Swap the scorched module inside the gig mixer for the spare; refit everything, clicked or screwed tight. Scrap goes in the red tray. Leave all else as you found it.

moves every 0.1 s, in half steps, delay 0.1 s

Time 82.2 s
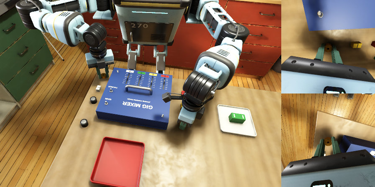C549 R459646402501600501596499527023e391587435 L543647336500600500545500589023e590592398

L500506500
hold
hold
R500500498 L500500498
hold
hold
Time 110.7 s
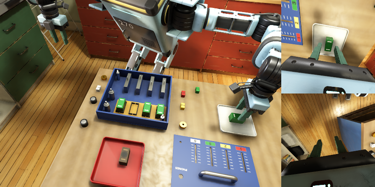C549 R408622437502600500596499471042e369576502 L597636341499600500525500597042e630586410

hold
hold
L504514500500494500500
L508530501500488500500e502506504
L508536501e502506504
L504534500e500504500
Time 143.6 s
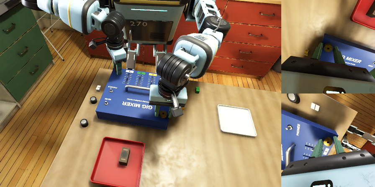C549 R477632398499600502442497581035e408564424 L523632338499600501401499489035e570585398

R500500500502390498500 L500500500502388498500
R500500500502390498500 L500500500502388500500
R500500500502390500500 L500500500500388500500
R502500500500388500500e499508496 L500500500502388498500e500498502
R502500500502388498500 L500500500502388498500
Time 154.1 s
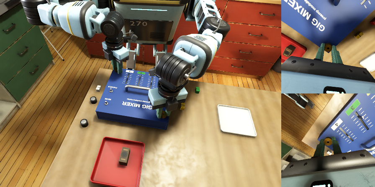C549 R477632398500600502561502421024e405575423 L523632338500600500599500517023e569586398

R502498500498612502500 L500500500500612502500e500494500
R502498500498612502500 L500500500500612502500
R502498500498612502500e504480501 L500500500500612502500
R502498500498610502500 L500500500500612502500
R502498498498612500500 L500500500501612504500
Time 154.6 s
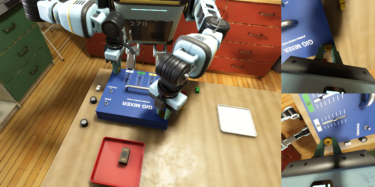C549 R477632398498600502453501412024e406571423 L523632338500600500556500417023e569585398

R500498498498612500500e501486504 L500500500500612502500
R500498498496610503500 L500500500500612502500
R500498498496610503500 L500498500498612502500e502496498
R500498498496612503500 L500498500498612502500
R500498498496612503500 L500498500498612502500
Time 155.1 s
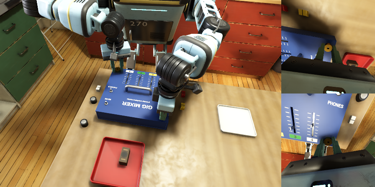C549 R477632398499600503401500485024e407569423 L523632338499600501466500406023e569585398

R500498498499612504500e505478503 L500498500498612502500
R500498498499610504500 L500498500498612502500e502494498
R500498498499612504500 L500498500498612502500
R500498500498612502500 L500498500498612502500
R500498500498610502500 L500498500499612504500
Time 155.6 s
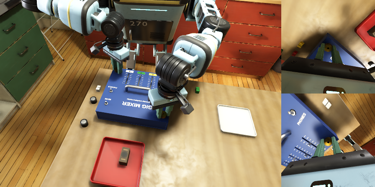C549 R477632398499600502437498578024e408564424 L523632338500600501402500482023e569585398

R500498500498604502500e509480503 L500498500501604504500
R500498500498566502500 L500498500500566502500
hold
L500498500500504502500
hold
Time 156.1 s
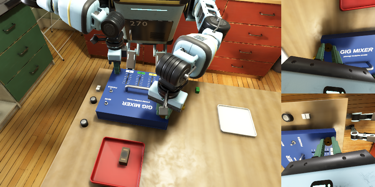C549 R477632398499600502502498600023e408561425 L523632338500600500414500550023e570585398

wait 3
L500496500
hold
hold
R500498500500454500512 L500496500500454500512e498492498
R500498500502408500500 L500496500500406500500
R500498500502390500500 L500498500502388500500
R500502500502390500500 L500502500502388500500
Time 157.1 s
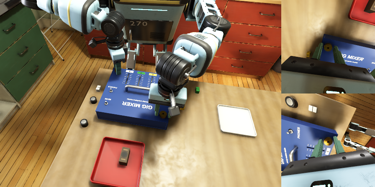C549 R477632398499600502451498587035e408564424 L523632338499600500400499498035e569585398

R500502500502390498500e498512498 L500502500500390500500e504498497
R500500500502390498500 L500500500500388500500
R500500500502390500500 L502500500502388500500
R500500500502388500500 L500500500502388500500
R500500500502388498500 L500500500502388498500
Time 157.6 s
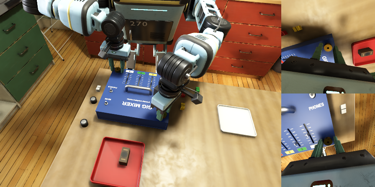C549 R477632398498600502400498502035e407568423 L523632337499600500451500413035e570585398

R500500500502390498500e498510498 L500500500502388498500e496498501
R500500500502390498500 L498500500502388498500
R502500500502388498500 L500500500502388500500
R500502500502388498500 L500502502500388500500
R500500500502390500500e500508498 L502500500500388498500e504498499
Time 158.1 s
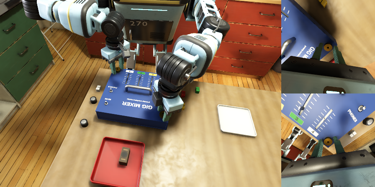C549 R477632398499600502439501421035e406571423 L523632337499600501541501409035e569585398

R500500500502390500500 L500500500502388498500
R500500500502390498500 L500498500502388500500
R500500500502390498500e496508501 L500502500502388500500
R500500500502388498500 L500500500500388500500e504498497
R500500500502388498500 L500500500500388498500
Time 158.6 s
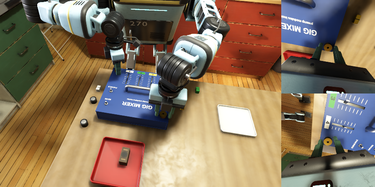C549 R477632398499600502546503411035e406575422 L523632337499600501600501501035e570586398

R500500500502390498500 L500498500502388498500
R500500500502390498500 L498502500502388500500
R500500500502390500500e502506498 L500500500500388500500e504498497
R500500500500388500500 L502500500500388500500
R502500500500388498500 L500498500500390500500
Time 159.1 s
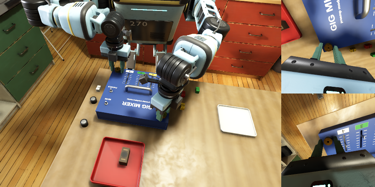C549 R477632398498600502600502494035e406578422 L523632337499600500550500587035e570586398

R500500500502390498500 L500500500502388500500
R500500500502390500500e502504498 L500500500502388498500
R500500500502388500500 L500500500502388498500e498498502
R500500500502396498500 L500498500500396500500
R500500500500436498500 L500498500500434500500
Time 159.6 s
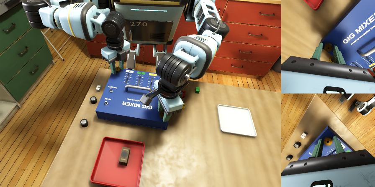C549 R477632398499600502558499582035e406579422 L523631337499600500452499588035e569586398

R500502500500476500500
hold
L500500500500500500500
hold
R500500500500508500465 L500500500500508500465
R500500500500546500500 L500500500500546500500
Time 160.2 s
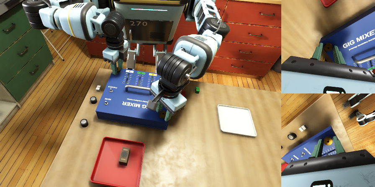C549 R477632398499600502549499587035e406580422 L523632337499600501443499582035e569587398

R500500500500588502500 L500500500498588500500
R500500500498608502500e500490502 L500500500498608502500e506492499
R500500500498610502500 L500500500498612502500
R500500500498610502500 L500500500498612500500
R500500500498612502500e500488500 L500500500498612500500
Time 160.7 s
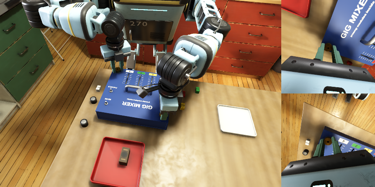C549 R477632398499600503598501521024e406579422 L523632338499600501524500597024e570586398

R500500500496612503500 L500500500498612500500
R500500500496612503500 L500500500498612502500
R500500502498610502500e500486502 L500500500500612502500
R500500502500610502500 L500500500498614502500
R502500500500610502500 L500500500498612502500
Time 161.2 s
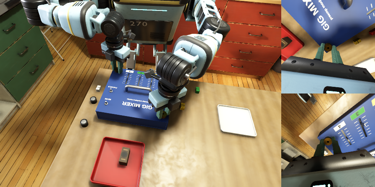C549 R477632398499600502575502434024e405576422 L523632338499600501593500538024e569586398

R502500500498612502500e504486501 L500500500498612502500e502492498
R500500500498612502500 L500500500498612502500
R500500500498612502500 L500498500498612502500
R500500500498612502500e502486502 L500498500500612502500
R500500500498610502500 L500498500500612502500
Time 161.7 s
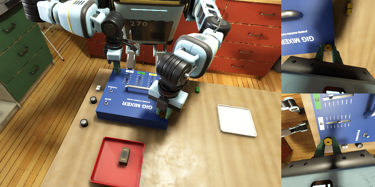C549 R477632398499600502482502402023e406573423 L523632338499600500579501439024e570585398

R500500500498610502500 L500498500498612502500
R500500500498612502500e504484501 L500498500498612502500e502494498
R500498498498612502500 L500498500500612502500
R500498498498610502500 L500498500500612500500
R500498498497610505500e504482501 L500498500498612500500
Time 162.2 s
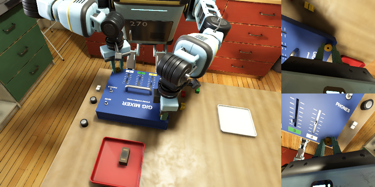C549 R477632398500600503403500475023e406570423 L523632338499600501477500403024e569585398

R500498498497612505500 L500498500498612502500
R500498498499612504500e508480501 L500498500498612502500
R500498498499612504500 L500498500498612502500
R500498498499610504500 L500498500498612502500
R498498498499610504500e509478503 L500498500498612500500e502492500
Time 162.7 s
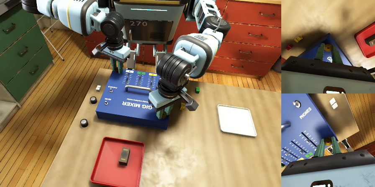C549 R477632398500600503423498563023e407566424 L523632338499600501408499461024e570585398

R498498498499612504500 L500498498498612500500
R498498498499604504500 L500498498498604502500
R498498498499564504500 L500498498500566502500
R500498500501524504500
hold
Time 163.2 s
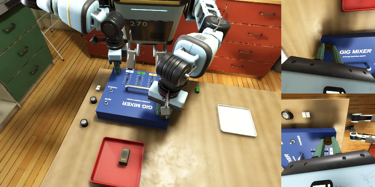C549 R477632398500600502501498600023e408562425 L523632338500600501412499548023e569585398

L500498498498500500500
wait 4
R498498498
R498496498
hold
hold
R498496498500454500512e500500500 L500498498500452500512
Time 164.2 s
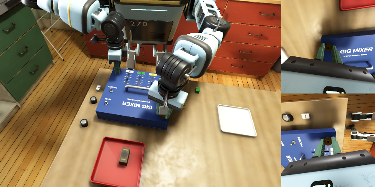C549 R477632398499600502502498600023e408562425 L523632338500600501414499550023e569585398

R498496498502408500500 L500498498500406500500
R500498500504390499500 L500498498500388500500
R500502502502390500500 L500498498500388500500e504496499
R500502500502388498500 L500500500502386498500
R500500502502388500500e496510499 L500500502502386498500
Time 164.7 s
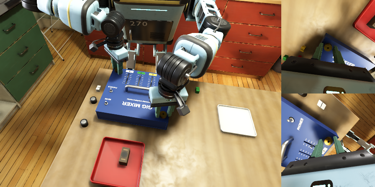C549 R477632398499600502434498575035e407565424 L523632337499600500402499478035e570585398

R500500500502390498500 L500500500502388500500
R500500500502388498500 L502500500500388500500
R500502500502388500500 L500502500502388498500
R500500500502390500500e500510498 L500502500502388498500e496496501
R500500500502390498500 L500500500502388498500
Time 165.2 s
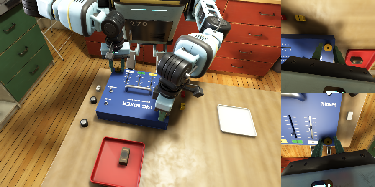C549 R477632398499600502402499481035e406570423 L523632337499600500470500405035e570585398

R500498500502388498500 L500498500500388500500
R500500500502388498500e500510498 L498500500500388500500
R500500500502388498500 L500502500502388500500
R500500500502390498500 L500500500502388500500
R500502500502390498500 L500500500502388498500
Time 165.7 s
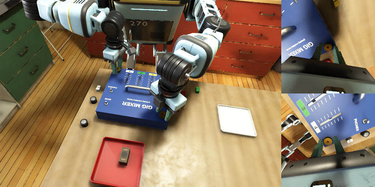C549 R477632398499600502476502403035e406573423 L523632337499600501575501434035e569586398

R500500500502390498500e500508498 L500500500502388498500e498496500
R500500500502390500500 L500500502502388498500
R502498500500388498500 L502498500500388500500
R502500500502388498500e500506500 L500500500500388500500
R498500500502388500500 L500502500502388500500
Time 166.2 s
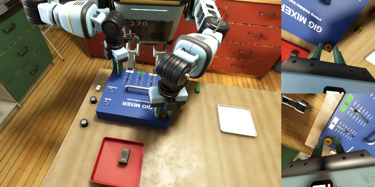C549 R477632398499600502563502423035e406576422 L523632337499600500598501522035e569586398

R500500500502388500500 L498500500502388498500e496496503
R500500500502390498500 L500498500502388498500
R500500500502390498500 L500498500500388500500
R500500500502388498500 L500502500500388500500
R500500500502388498500e498506500 L500500500502388498500
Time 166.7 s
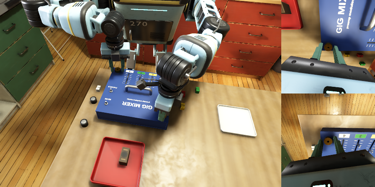C549 R477632398499600502597501526035e406579422 L523632338499600500520500598035e570587398

R500500500500390500500 L500500500502388498500
R500500500500396500500 L500500500500396500500e504498497
R502502500502434500500 L500502500500434500500
R500500500
L500498500
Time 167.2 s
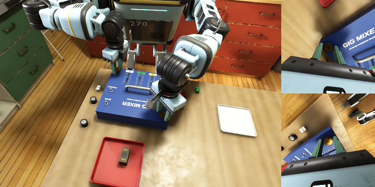C549 R477632398498600502548499588035e406581421 L523632337499600501442499582035e569587398

hold
hold
hold
R500502500 L500502500
hold
L500502500
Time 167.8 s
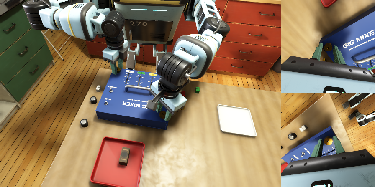C549 R477632398498600502549499587035e406581422 L523632337499600501443499582035e569586398

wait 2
R500500500498546500465 L500500500500546500465
R500500500498592500500e498490502 L500500500498592500500
R500500500498608500500 L500500500498610502500
R500500500498610502500 L500500500500612502500
R500500500498610502500e504488499 L500500500500612500500
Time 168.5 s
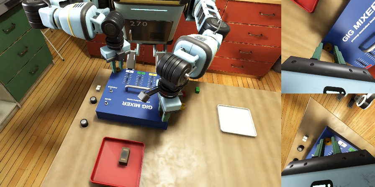C549 R477632398499600502586500551023e405580422 L523632337499600500493500600033e570587398

R500500500498612502500 L500500500498612500500
R500500500498612502500 L500500500498612502500e502494498
R500500500498612502500 L500500500498612502500
R500500500499610504500e504486499 L500500500498612502500
R500500500499610504500 L500500500498612502500
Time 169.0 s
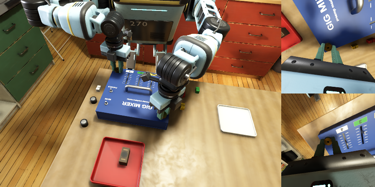C549 R477632398500600502582502443023e405577422 L523632337499600501588500547023e569586398

R500500500499612504500e506484499 L500500500498612502500
R500500500498612502500 L500500500498612502500
R500500500498612502500 L500500500500612502500
R500500500498610502500e502486502 L500500500500612502500e502496502
R500500500498610502500 L500500500500612502500
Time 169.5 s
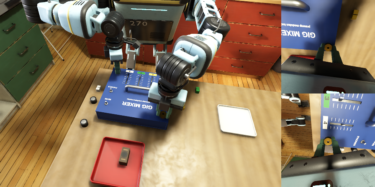C549 R477632398499600502492502400023e406574423 L523632337500600500585501448023e569586398

R500500500498610502500 L500500500500612502500
R500500498498612502500e504484501 L500500500500612502500
R500500500499612504500 L500500500498612502500
R500500498499610504500 L502500500498612502500e506494497
R500500498499610504500 L502500500500612502500
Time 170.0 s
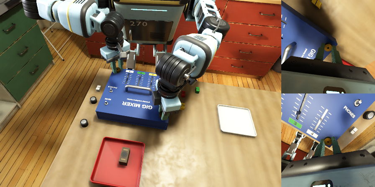C549 R477632398499600503411501455023e406570423 L523632338499600500498500400023e570585398

R500500498497612505500e504482501 L502500500500612502500
R498500498497608505500 L500500500498608502500
R500500500502476500500 L500500500500476500500
hold
hold
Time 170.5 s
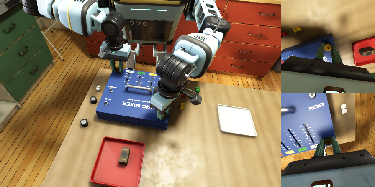C549 R477632398499600503401499514024e406569423 L523632338499600501441500419023e570585398

hold
hold
L502500500500546500500
L500500500500592500500
L500500500500610500500
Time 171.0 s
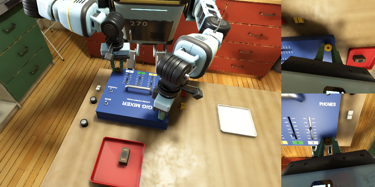C549 R477632398499600503400499495023e406570423 L523632338499600501438500422023e569586398

L500500500500612502500e498496500
L500500500498612502500
L500500498498612502500
L500500498498612502500
L500500498498606502500e500494498
